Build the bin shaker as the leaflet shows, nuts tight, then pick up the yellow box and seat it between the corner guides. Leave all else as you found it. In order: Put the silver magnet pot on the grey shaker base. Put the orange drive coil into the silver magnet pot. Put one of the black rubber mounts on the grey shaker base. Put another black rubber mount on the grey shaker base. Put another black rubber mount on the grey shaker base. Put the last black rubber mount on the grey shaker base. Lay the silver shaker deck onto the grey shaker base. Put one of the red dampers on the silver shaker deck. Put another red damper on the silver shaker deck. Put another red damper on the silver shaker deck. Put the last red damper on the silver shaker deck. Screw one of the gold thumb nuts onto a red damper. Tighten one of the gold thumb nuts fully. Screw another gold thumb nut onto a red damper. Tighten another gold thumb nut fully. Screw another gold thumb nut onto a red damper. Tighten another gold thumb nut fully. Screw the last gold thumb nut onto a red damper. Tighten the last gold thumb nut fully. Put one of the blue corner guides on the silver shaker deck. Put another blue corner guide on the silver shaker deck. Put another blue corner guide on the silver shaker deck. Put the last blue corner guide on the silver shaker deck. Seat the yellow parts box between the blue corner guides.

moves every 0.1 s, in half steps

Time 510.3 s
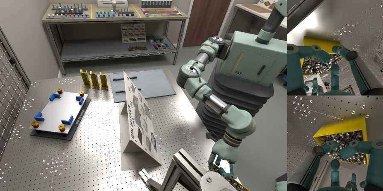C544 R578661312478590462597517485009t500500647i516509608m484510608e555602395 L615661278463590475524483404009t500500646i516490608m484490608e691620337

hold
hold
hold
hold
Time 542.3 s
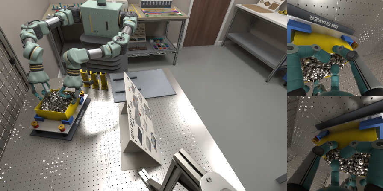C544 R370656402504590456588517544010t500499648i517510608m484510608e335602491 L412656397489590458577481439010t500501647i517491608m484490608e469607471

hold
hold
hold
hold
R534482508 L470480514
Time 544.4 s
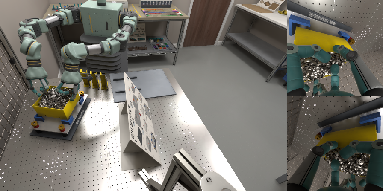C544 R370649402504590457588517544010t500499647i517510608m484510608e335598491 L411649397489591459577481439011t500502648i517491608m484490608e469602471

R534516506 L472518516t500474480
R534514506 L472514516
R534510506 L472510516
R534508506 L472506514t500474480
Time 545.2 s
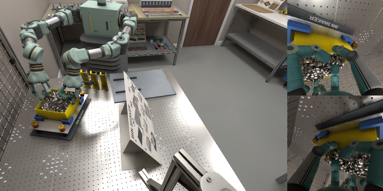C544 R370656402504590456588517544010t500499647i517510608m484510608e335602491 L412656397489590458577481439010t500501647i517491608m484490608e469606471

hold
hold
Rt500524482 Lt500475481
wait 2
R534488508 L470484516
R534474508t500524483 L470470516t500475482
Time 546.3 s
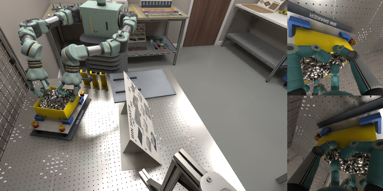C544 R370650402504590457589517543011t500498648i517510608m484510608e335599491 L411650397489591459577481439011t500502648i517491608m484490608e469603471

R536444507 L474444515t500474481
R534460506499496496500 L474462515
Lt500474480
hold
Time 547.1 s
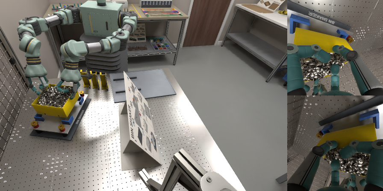C544 R370646402504590458589516543011t500498648i517510608m484510608e336596491 L412646397489591459576481438010t500501648i517491608m484490608e469600471

L472482516
hold
hold
hold
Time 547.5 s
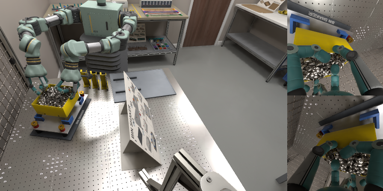C544 R370646402504590458589516543011t500498648i517510608m484510608e336596491 L412646397489591459576481438010t500501648i517491608m484490608e469600471

hold
Rt500526480
hold
R534484506
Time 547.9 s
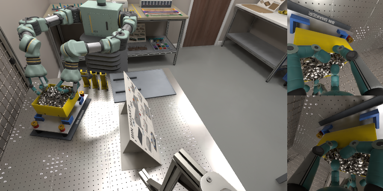C544 R370646402504590458589516543011t500498648i517510608m484510608e336596491 L412646397489591459576481438010t500501648i517491608m484490608e469600471

R531492504497494496500t500526480 L472490516499504504500
R531502502497492496500 L470500516
R529510503 L469512516
R531514504 L468516514499504504500
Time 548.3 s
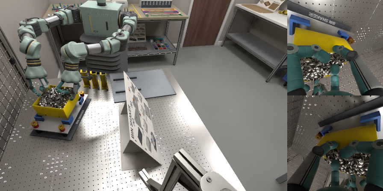C544 R369649402504590457588516544010t500499647i517510608m484510608e336597491 L411649397489591459577481439010t500501648i517491608m484490608e469601471

R532516506t500525481 L470518514
R534518506 L472518516
R534514506 L473516517
R534510506 L472510516
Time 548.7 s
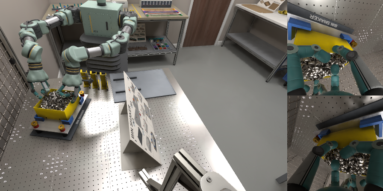C544 R369654402504590457588516544010t500499647i517510608m484510608e335600491 L411654397490591459577481439010t500501647i517491608m484490608e469604471

R534506506 L472506514t500475481
R534506506t500525482 L472504514
L470498516
hold
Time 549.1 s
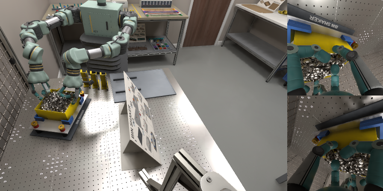C544 R369656402504590457588517544010t500499647i517510608m484510608e335602491 L411656397490590458577481439010t500501647i517491608m484490608e469606471

R534498506
hold
Rt500524482
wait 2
Rt500524483 Lt500476482
R534496506 L470492514e474508505
R534482508 L470480514
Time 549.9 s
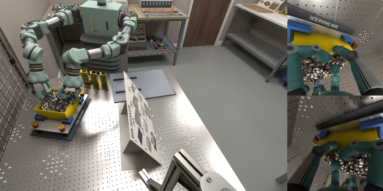C544 R369656402504590456588517544010t500499647i517510608m484510608e335602491 L412656397490590458577481439010t500501647i517491608m484490608e469606471

R536468507 L470464514
R536454507t500524483 L472450516
R536440507499496496500 L472438516499508504500
R536432509 L475432517
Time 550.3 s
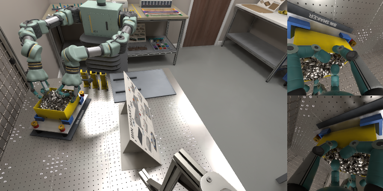C544 R370652402504590458589516543011t500498648i517510608m484510608e335599491 L411651397489591459577481439010t500501647i517491608m484490608e469604471

R537434511497496496500 L475436517t500476482
R536450509 L474448515
Rt500526481
L472478516
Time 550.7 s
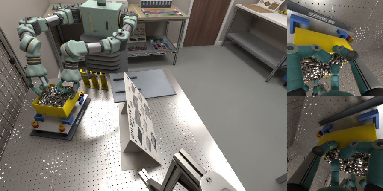C544 R370646402504590457589516543011t500498648i517510608m484510608e335596491 L412646397489591459576481438010t500501647i517491608m484490608e469600471

R533482504
Lt500476483
hold
hold
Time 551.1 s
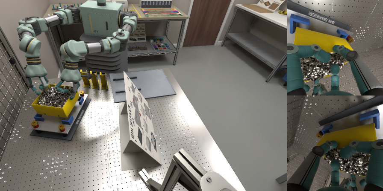C544 R370646402504590457589516543011t500498648i517510608m484510608e336596491 L412646397489591459576481438011t500502648i517491608m484490608e469600471

R531492504t500526480 L472492516
R529502503497492496500 L470502516499504504500
R529512503 L470512516
R529516504 L470516514t500474481
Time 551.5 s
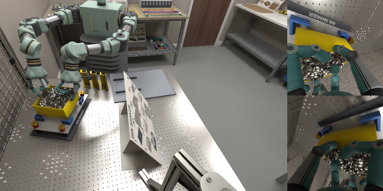C544 R370649402504590457588517544010t500499647i517510608m484510608e335597491 L411649397489591459577481439011t500502648i517491608m484490608e469602471

R532516506 L470518516499504506500
R534518506t500525481 L472518516
R534514506 L472514516
R534510506 L472510516499506504500
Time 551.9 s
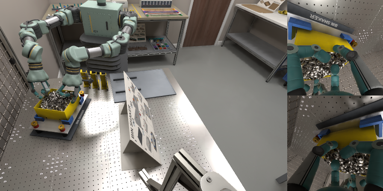C544 R370654402504590457588517544010t500499647i517510608m484510608e335600491 L411654397489591459577482439011t500502648i517491608m484490608e469605471

R534506506t500525482 L472508514
R534504506 L472502514t500474480
hold
L472496514t500474480
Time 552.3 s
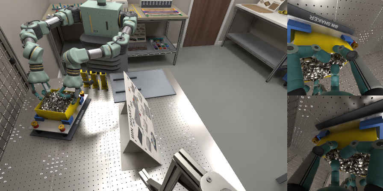C544 R370656402504590456588517544010t500499647i517510608m484510608e335602491 L411656397489590458577481439011t500502648i517491608m484490608e469607471

Lt500474480
hold
hold
Lt500475481
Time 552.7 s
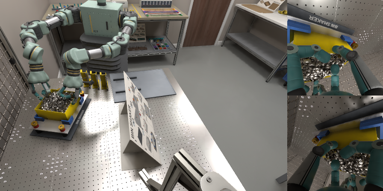C544 R370656402504590456588517544010t500499647i517510608m484510608e335602491 L412656397489590458577481439010t500501647i517491608m484490608e469607471

hold
Rt500524482
R534488506 L470484516
R534474508 L470470516t500476482
R534458508502496498500 L470456516
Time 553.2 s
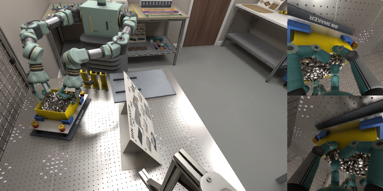C544 R370656402504590457588517544010t500499647i517510608m484510608e335602491 L412656397489590459577481439010t500501647i517491608m484490608e469606471

R536444507 L472442516
R536434509 L473432517499508504500
R537434511497496496500 L475432519
R536444509 L475444517
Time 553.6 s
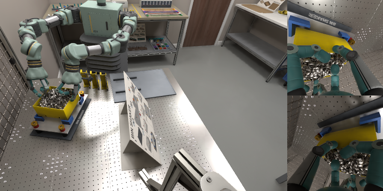C544 R370649402504590457589517543010t500499647i517510608m484510608e335597491 L412649397489591459577481439010t500501647i517491608m484490608e469602471

L474460515t500476482
hold
Rt500524482
hold
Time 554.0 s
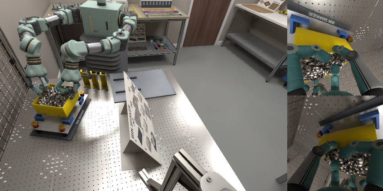C544 R370646402504590457589517543010t500499647i517510608m484510608e336596491 L412646397489591459577482438010t500501647i517491608m484490608e469600471

R534480506 Lt500476483
R534482506 L472484516
R531490504t500524483 L470490516499504504500
R529502503499492496500 L469500516
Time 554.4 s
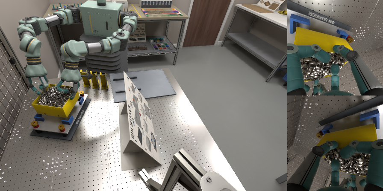C544 R370646402504590457589517543010t500499647i517510608m484510608e336596491 L412646397489591459577482438011t500502648i517491608m484490608e469600471

R529512503 L469510516499502504500
R529516503 L470516514
R531516504497494496500 L472518514
R534516506 L474518515499506504500t500474481
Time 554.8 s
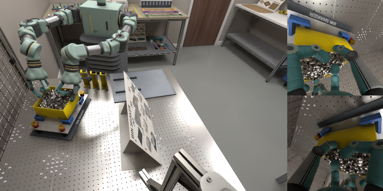C544 R369651402504591458588516544011t500498648i517510608m484510608e336599491 L411651397490591459578482440011t500503648i517491608m484490608e468603471

R534514506 L474514515
R534510506t500525482 L474510515
R532506506 L474508513
R532504506 L472504514
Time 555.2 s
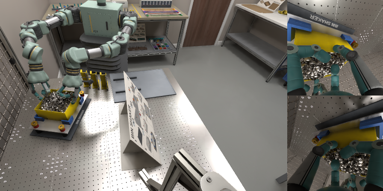C544 R370656402504590457588517544010t500498648i517510608m484510608e336601491 L411656397489591459577481439011t500503648i517491608m484490608e469606471

Rt500525482
Lt500474480
hold
hold
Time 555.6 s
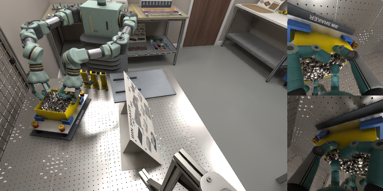C544 R370656402504590457588517544010t500499648i517510608m484510608e336602491 L411656397489590458577481440011t500502648i517491608m484490608e468606471

Rt500525482 L470494516
hold
R534488506 L470484516
R534474508 L470470516
R534458508499496496500 L472454516501508504500
R536446507t500525481 L472442516t500475482
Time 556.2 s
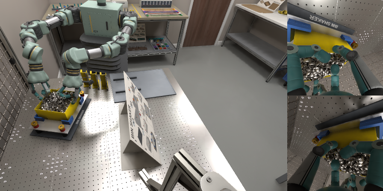C544 R369655402504590457588517544010t500499648i517510608m484510608e336601491 L411655397489591459577482439010t500501647i517491608m484490608e468605471

R536434509 L475434517
R537434511497496496500 L475434519t500475482
R536442509 L475444517
R536460507499496496500 L474460515
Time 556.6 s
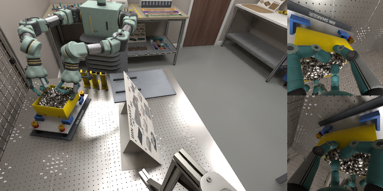C544 R370648402504590457589517543010t500499648i517510608m484510608e335596491 L411648397489591459577481439011t500502648i517491608m484490608e469601471

hold
R533482504
hold
hold
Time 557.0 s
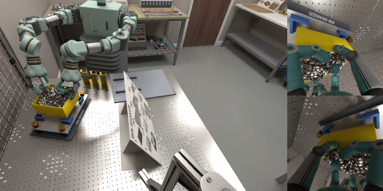C544 R370646402504590458589516543010t500499648i517510608m484510608e336595491 L412646397489591459577482439011t500503648i517491608m484490608e469600471

hold
hold
Lt500473480
L472484516
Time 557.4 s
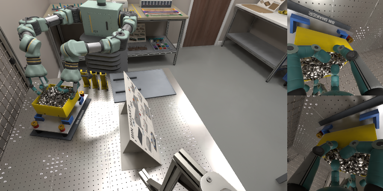C544 R370646402504590457589517543010t500499648i517510608m484510608e336595491 L412646397489591459577482439011t500503648i517491608m484490608e469600471

R531486504497492496500 L470488516499504504500
R529492503 L469492516499502504500
R529502503497490496500 L469502516
R529510503 L469508516
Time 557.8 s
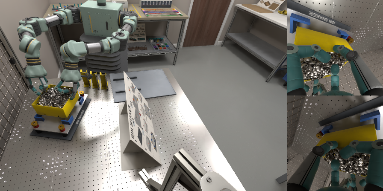C544 R370647402504590457588517544010t500499648i517510608m484510608e336596491 L411647397490591459578482440011t500503648i517491608m484490608e468600471

R531514504 L470516516
R534516506 L472516516
R534514506 L472516516t500473479
R534512506 L472510516
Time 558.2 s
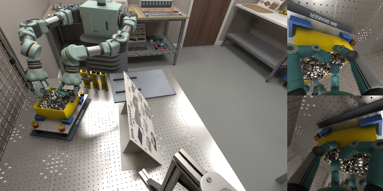C544 R369653402505590457588517545010t500499648i517510608m484510608e335599491 L411652397490591459578481440011t500503648i517491608m484490608e468604471

R534506506 L472506516
R534506506 L472504516
R534504506 L472504516
R534502506 L472502516
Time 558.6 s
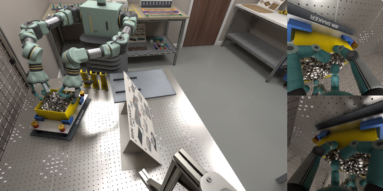C544 R369656401505590457588517545010t500499647i517510608m484510608e335602491 L411656397490590459578481440010t500501648i517491608m484490608e469606471

Rt500525481 L470498516t500474480
hold
hold
R524498508 L480496514t500475481
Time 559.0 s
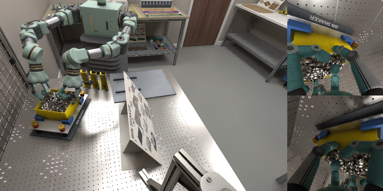C544 R369656401505590456588517545009t500500647i517510608m484510608e335602491 L411656397490590458578481440010t500501647i517491608m484490608e469606471

R514498509 L491496514
R502498510t500524482 L503494514
R494496511t500522483 L511492512
R491492514 L515488513
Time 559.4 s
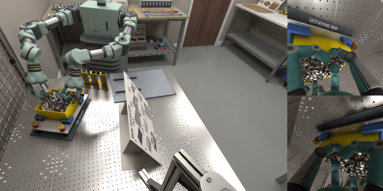C544 R367657401506590457587516546016t500510641i517510608m484510608e333602492 L414656397488590458577482439015t500491641i517491608m484490608e472607471

R491482514t500517485 L514482511t500484487
R492466512t500510492 L512464510t500486488
R496450509t500505496 L508450509t500489491e495480497
R501444516t500500499 L503442516t500498498e502478500
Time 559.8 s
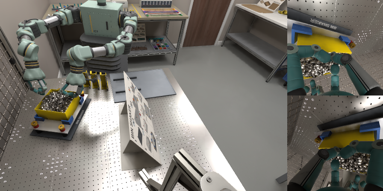C544 R366651403507590456587516547023t500520633i517510608m484510608e331600493 L415651398487590459576483438025t500476630i517491608m484490608e475605471

R499446527t500487510 L507446525t500514511
R504436542t500483512 L508436541t500521515
R507420556 L509420555t500516511
R507410566t500491505 L509410568t500510506
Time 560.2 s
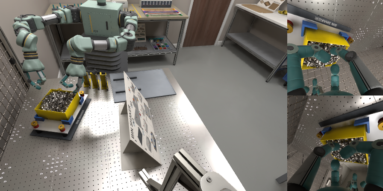C544 R366641409507590456587516547012t500504644i517510608m484510608e327594496 L416640405487590458577483438012t500497645i517491608m484490608e480600471

R507412570 L507412570
R506434564 L508432564
R506456550t500499501 L506456550
R504478532 L506478531
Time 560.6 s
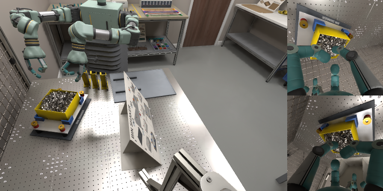C544 R367630419507590456587516547009t500500646i517510608m484510608e321587500 L417630414487590458577482438010t500500646i517491608m484490608e486592471

L503492516
hold
hold
hold
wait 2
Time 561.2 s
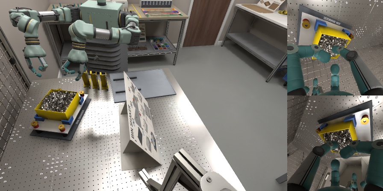C544 R367630420507590457587516547009t500500647i517510608m484510608e320586501 L418630415487590459577483438010t500500646i517491608m484490608e487592471

hold
R502498502 L502496502
hold
R505498503
R503496504
R503496504 L503498504
hold
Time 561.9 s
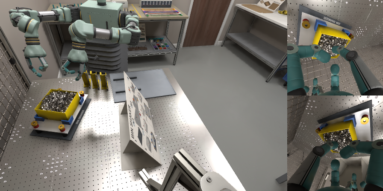C544 R368630420507590457587516547009t500500647i517510608m484510608e320586501 L418629415487590459577483438010t500500646i517491608m484490608e487591471

hold
hold
hold
hold
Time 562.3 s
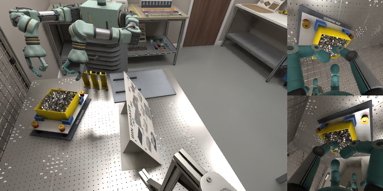C544 R368630420507590457587516547009t500500647i517510608m484510608e320586501 L418630415487590459577483438010t500500646i517491608m484490608e487592471

hold
hold
hold
hold
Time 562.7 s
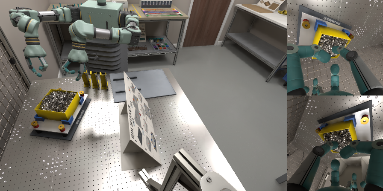C544 R368630420507590457587516547009t500500647i517510608m484510608e320586501 L418630415487590459577483438010t500500646i517491608m484490608e487592471

done
